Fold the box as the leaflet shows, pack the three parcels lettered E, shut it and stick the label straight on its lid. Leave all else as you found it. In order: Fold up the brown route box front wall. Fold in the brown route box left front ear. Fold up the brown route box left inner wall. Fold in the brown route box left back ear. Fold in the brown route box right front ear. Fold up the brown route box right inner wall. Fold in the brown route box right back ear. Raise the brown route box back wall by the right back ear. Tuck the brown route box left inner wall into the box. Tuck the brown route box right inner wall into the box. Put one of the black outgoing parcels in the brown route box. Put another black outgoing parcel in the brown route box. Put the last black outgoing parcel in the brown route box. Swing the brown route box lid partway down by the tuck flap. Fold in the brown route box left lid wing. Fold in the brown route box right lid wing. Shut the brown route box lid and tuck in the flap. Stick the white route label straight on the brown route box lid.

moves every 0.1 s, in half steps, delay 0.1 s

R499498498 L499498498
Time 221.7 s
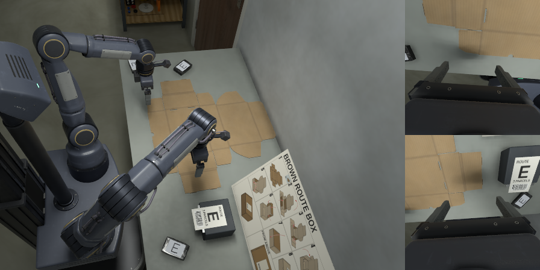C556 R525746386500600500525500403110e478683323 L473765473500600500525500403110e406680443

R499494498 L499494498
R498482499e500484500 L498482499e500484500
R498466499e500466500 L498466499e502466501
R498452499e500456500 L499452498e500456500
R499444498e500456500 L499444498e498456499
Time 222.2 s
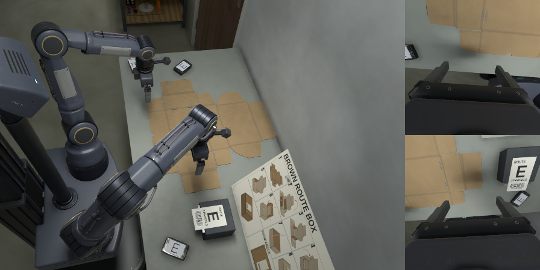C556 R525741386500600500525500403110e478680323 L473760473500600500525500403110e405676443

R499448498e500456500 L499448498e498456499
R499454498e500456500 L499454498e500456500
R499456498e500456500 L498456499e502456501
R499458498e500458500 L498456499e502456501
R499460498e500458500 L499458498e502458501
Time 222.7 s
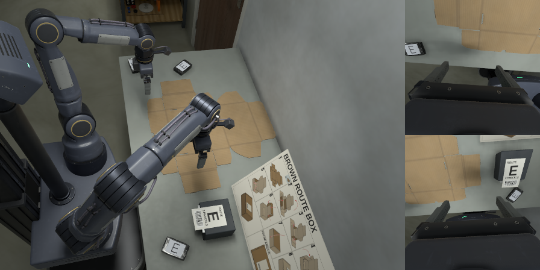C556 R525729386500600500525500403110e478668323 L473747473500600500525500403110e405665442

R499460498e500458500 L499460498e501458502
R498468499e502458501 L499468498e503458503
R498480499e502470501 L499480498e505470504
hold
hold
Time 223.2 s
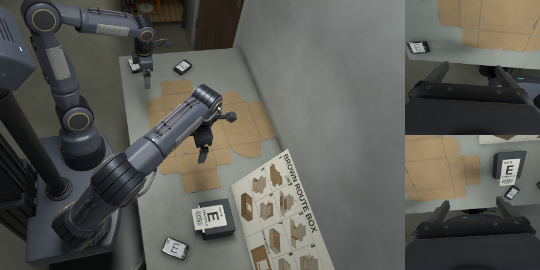C556 R525721386500600500525500403110e478658323 L473740473500600500525500403110e406654443

hold
hold
hold
B498504500
B493514500
B487527499
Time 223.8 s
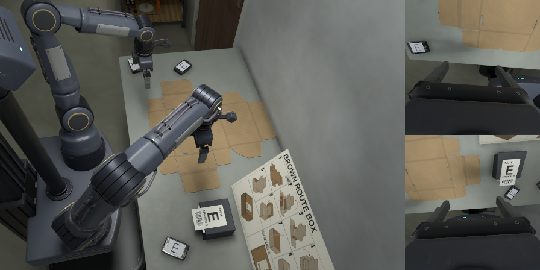C556 R525721386500600500525500403110e478658324 L473740473500600500525500403110e405654443

L495500505 B480539499
B476548499
B473554499
B472556499
B472556499
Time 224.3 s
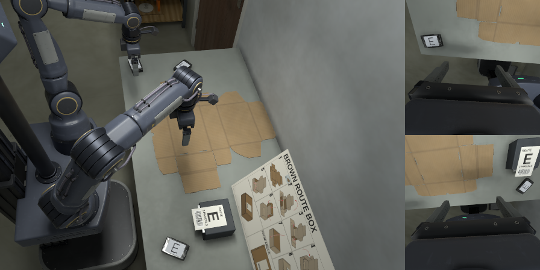C556 R509721404500600500524500403110e462658341 L457740491500600500524500403110e390654461

L499498498 B474552499
B478544499
B482536499
B489523499
B495510500
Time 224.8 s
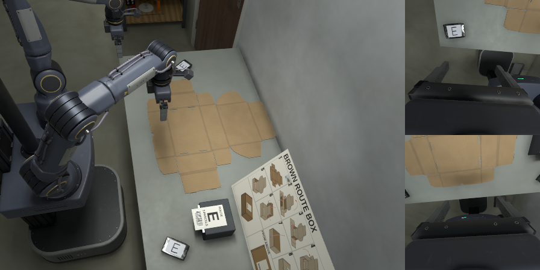C556 R491721425500600500524500403110e444658362 L439740513500600500524500403110e372654482

hold
hold
hold
hold
hold
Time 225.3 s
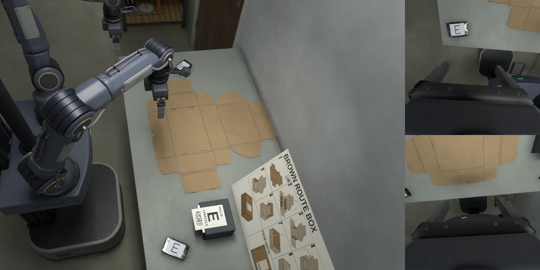C556 R490721426500600500524500403110e442658364 L438740514500600500524500403110e371654485

hold
hold
R540532484501500498460 L538530481500500500460
R579566470501500496460 L576564463500500500460
R604588462501500498460 L600584453499500502460
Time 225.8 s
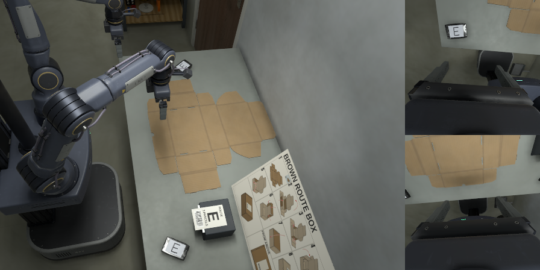C556 R494725425501600500524500403110e443658365 L443744512500600500524500403110e373655486

R599582463501500496500 L596580453
R595580464502500494460 L593576455500498500460
R595578464502498494460 L591576454500498500460
R599582463501498496460 L596580453500500500460
R599582463501500496460 L593582455500500500460
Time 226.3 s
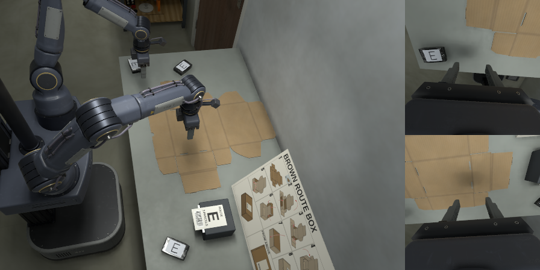C556 R521747416504600501525500403053e458667367 L468765500498600499525500403054e402661496

R599582463502500494460 L576592463500500500460
R597580462502500494469 L555598472500500500467
R597582464502500494500 L529566485
R594584468 L510524494
R576592473501500496500
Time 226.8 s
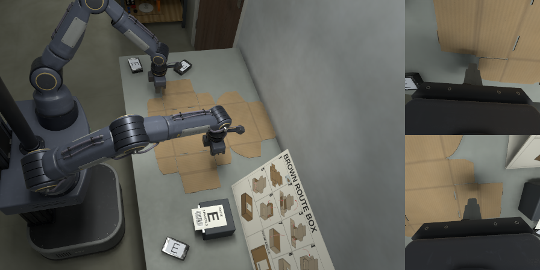C556 R547770406507600502525500403000e475685370 L483786493497600499525500403000e427674497

R558596478501498496500
R532566488
hold
hold
hold
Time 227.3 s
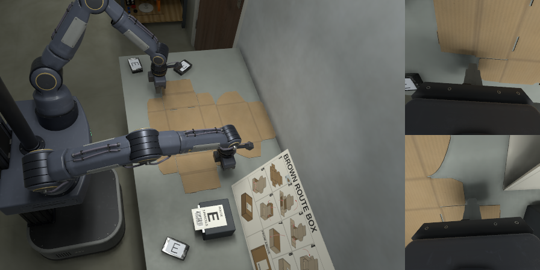C556 R558786402508600502525500403000e484703372 L483786493497600499525500403000e427673497

hold
hold
R496498499
R496496499 L498496499
hold
hold
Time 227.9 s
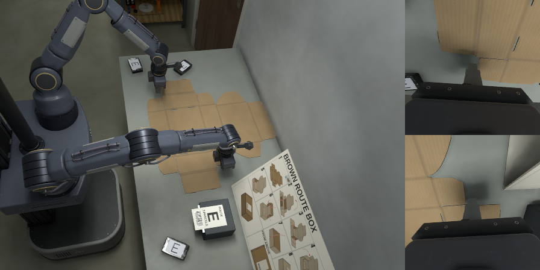C556 R557785402508600502525500403000e484702372 L483786493497600499525500403000e427673497

hold
R494516500 L501516496
R491532504 L504532495
R491536502 L503536497
R496526501 L501526498
R496514499 L498514499
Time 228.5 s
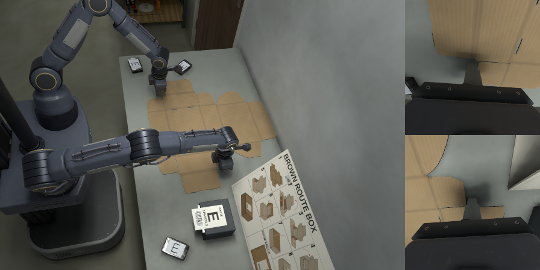C556 R556790403508600502525500403000e484703372 L484791493497600499525500403000e430676497

hold
hold
R496502501 L503502497500500500500
R489500503 L504500493
R475500499 L494500490
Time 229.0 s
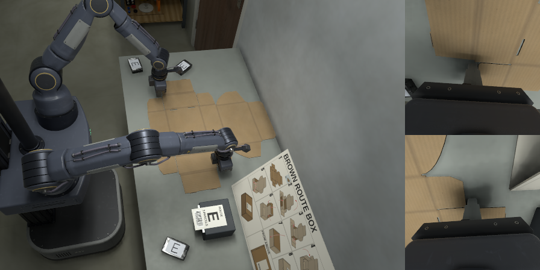C556 R556792403509600502525500403000e485704372 L484792492497600500525500403000e431677497

R464500494 L479500486
R454500485500502500500 L460500481
R447500481 L448500479
R441500482 L443500480
R441500482 L443500480
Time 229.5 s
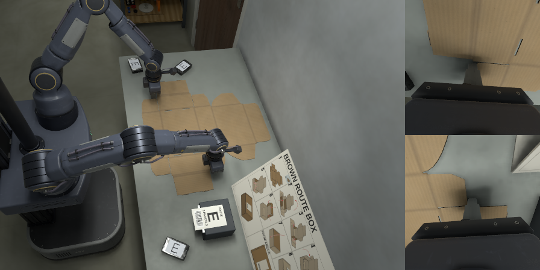C556 R547792400509600502525500403000e481695369 L477792489498600500525500403000e428674496

R439500479 L442500478
R439500479 L442500478
R441500482 L445500481
R446500483 L449500482
R454500487e486480482 L455500484500502500500
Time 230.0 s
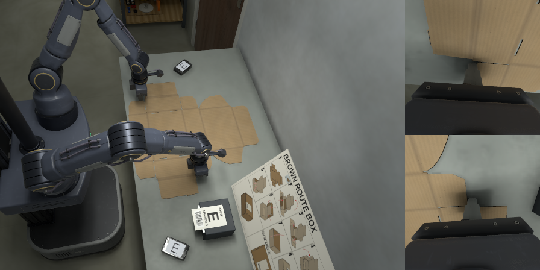C556 R532792395509600502525500403000e474684364 L463792485498600500525500403000e422668494

R462498488e488484484 L462498486
R481486493 L475486493
R496472499502498501540 L486472498500504500540
R495460517504478499500 L492456483505522497540
R482462535505454497500 L495452459508542494540
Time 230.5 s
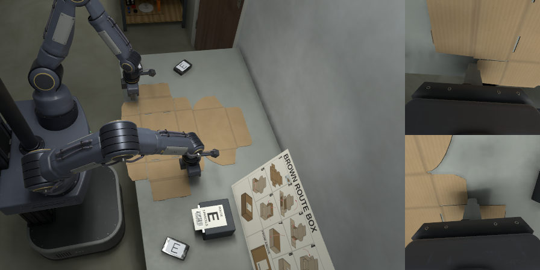C556 R526788394509600503526501404000e470679360 L456788482498600500521501402000e416664493

R470472548507436498500 L495464441513562491540
R466488555507428496500 L495484434515570490540
R467496559509426496500 L497496429515574490540
R465496559509426496500 L497496427513574489532e514496471
R464496556509426496500 L495496426515574490500e514496471
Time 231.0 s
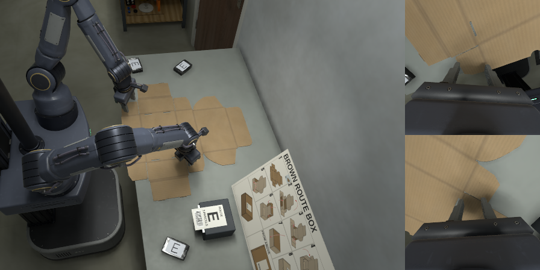C556 R519783408506599515577505436040e469678356 L455782466510599510464513408065e412659485

R463496558507426496500 L495494428515572490500e514496464
R464498556507428496500 L495496428513572489500
R466500557509426496500 L496500431513574489500
R469510545509426498500 L498516446515574490500
R476516535509432498500 L500530463515568492500
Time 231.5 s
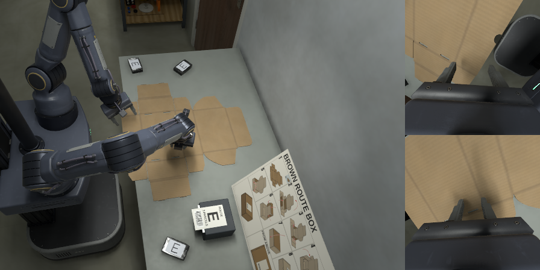C556 R510783423496597523600504499040e473683355 L454782448527596511417529453075e415658476

R486514519507456498500 L499524479508544494500
R494504507
hold
hold
L498500499500500500500
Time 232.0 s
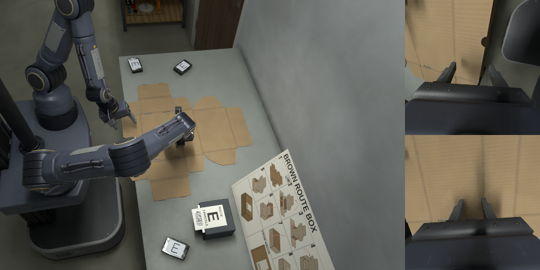C556 R508786426491596525597502525040e477689354 L454786444533594508409534477075e421660470

hold
R498504499
R501514498498502499500
R501522498 L503506503
R498524499 L511522505
R496524499 L519534507500502500500
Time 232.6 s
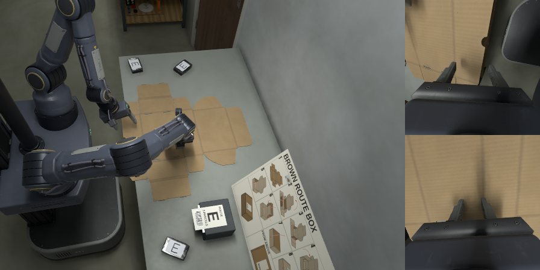C556 R508789426491597524597503524040e478690355 L455787444533594508409534477075e422660470

R494526498 L519538507
R492524498 L517524507
R492524498499500502500 L517500507
L517470505
L517444505
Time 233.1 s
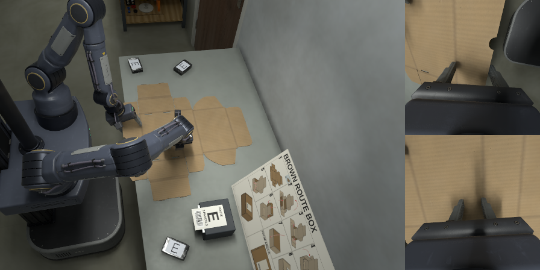C556 R508791426493597525597501524040e478690355 L460792446533594508408534478076e430665469

L526432505499500502500
L536434506498500506500
R490524497 L547442509497500512500
L557452511493500519500
L561466512492500523500
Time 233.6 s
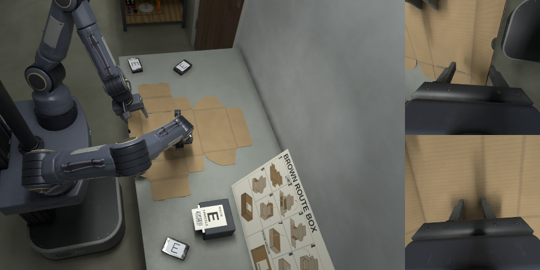C556 R508791426494597525597500523040e478691355 L467777448525596507406526478076e417659478

L565478513494500523500
L567492514495500519500
L569506515496500515500
L569522515
L563536513
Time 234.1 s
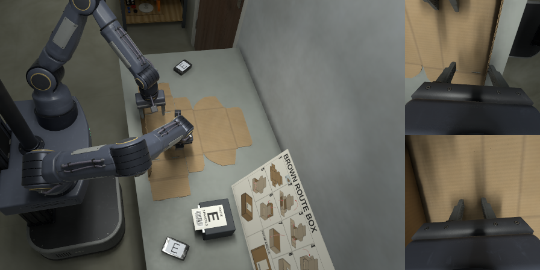C556 R508791426494597525597500523040e478690355 L484774452507600502403507478076e427667485

L553548512
L541560511500498500500
L527556507
L517544505
hold
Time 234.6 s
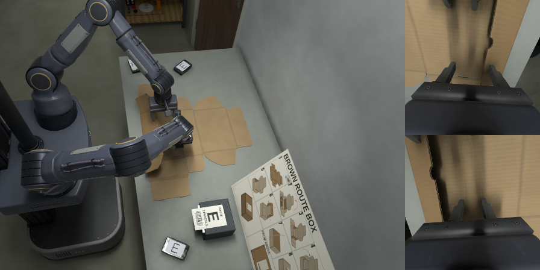C556 R508791426494597525597500523040e479691356 L493783454503600501403503477078e438676485

hold
hold
hold
hold
hold
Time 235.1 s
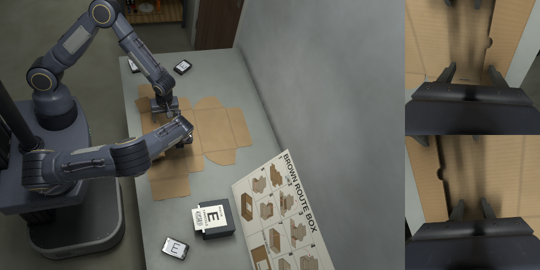C556 R508791426494597525597500523040e478691355 L494785454503600501403504477076e440678485

hold
hold
L502512501500500494500
hold
L492494498
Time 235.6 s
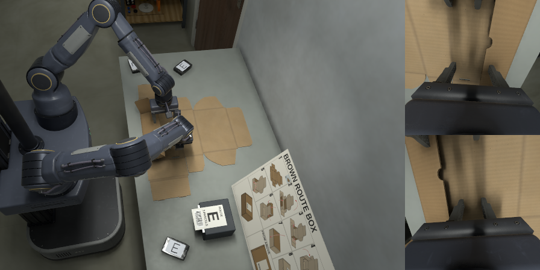C556 R508791426494597525597500523040e478691355 L494785454505600501403505477076e440678485

L474460495
L449440488
L430442483
L416444489499500502477
L409438508498500508500
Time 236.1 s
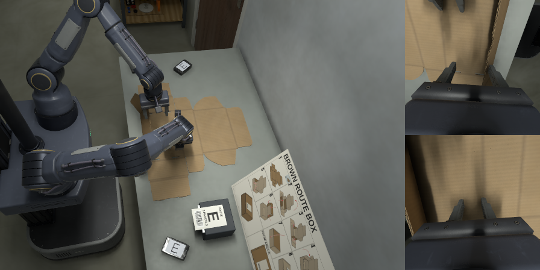C556 R508791426494597525597500523040e478690355 L483774452507600501403507477075e430669485

L399444528498500516500
L389468542495500526500
L381488548494500531500
L376496553491500535500
L374496553491500535500
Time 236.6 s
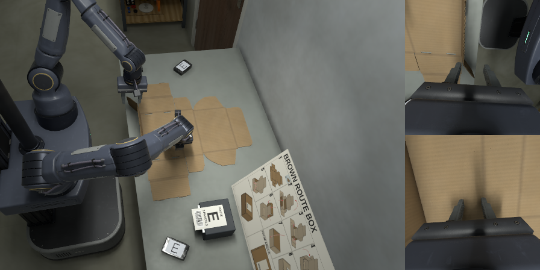C556 R508791426494597525597500523040e478691355 L456765461488599497403488477052e409661491

L376494551492500535500
L402494540495500528500
L449496519
L484498504498500506500
L498500499
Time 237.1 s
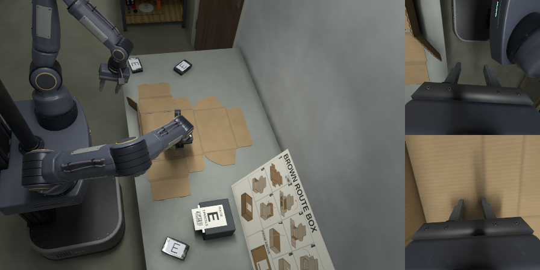C556 R508791426494597525597500523040e478691355 L434764470468594492408467478052e396658494

hold
hold
L503530503505500481500
L507562504511500461500
L509574505513502454500
